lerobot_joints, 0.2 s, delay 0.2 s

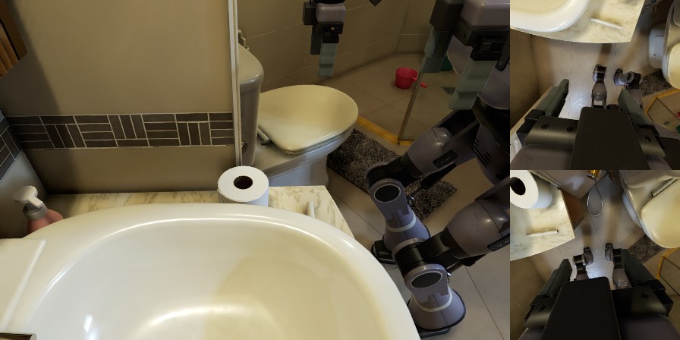R joints 94 12 -84 84 -87 98 -108, 450 -27 284, 0 0 -100, 0 -100 0, 94. L joints -29 129 52 123 126 -84 57, 325 240 374, 0 0 -100, 0 -100 0, 94. Torso joints 292. Camera 616 700 630, -2 -74 -68, -100 3 0
{"right_j1.pos": 94.0, "right_j2.pos": 11.7, "right_j3.pos": -83.6, "right_j4.pos": 83.6, "right_j5.pos": -86.9, "right_j6.pos": 97.6, "right_j7.pos": -107.7, "right_grip.pos": 100, "left_j1.pos": -28.6, "left_j2.pos": 128.6, "left_j3.pos": 51.8, "left_j4.pos": 123.2, "left_j5.pos": 126.4, "left_j6.pos": -84.4, "left_j7.pos": 57.5, "left_grip.pos": 100, "t1.pos": 292.3}

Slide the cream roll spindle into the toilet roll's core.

{"right_j1.pos": 94.2, "right_j2.pos": 11.7, "right_j3.pos": -83.7, "right_j4.pos": 83.6, "right_j5.pos": -86.7, "right_j6.pos": 97.6, "right_j7.pos": -107.7, "right_grip.pos": 100, "left_j1.pos": -28.2, "left_j2.pos": 128.7, "left_j3.pos": 51.7, "left_j4.pos": 123.1, "left_j5.pos": 126.7, "left_j6.pos": -84.5, "left_j7.pos": 57.3, "left_grip.pos": 100, "t1.pos": 248.3}
